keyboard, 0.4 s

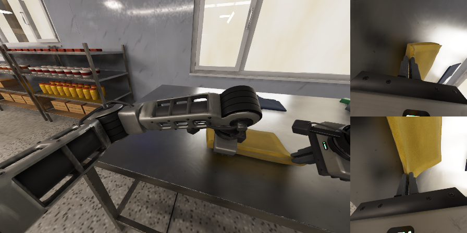R 353 271 230, 10 86 50, 27 -50 82, 5. L 144 271 290, 15 87 48, 25 -50 83, 5. Base. Head 10 30. Camera 326, 0 50 87, 100 0 0

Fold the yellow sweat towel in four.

R> a5 f13 s16 k2 x5 L> a5 f13 s16 k2 j1 x5
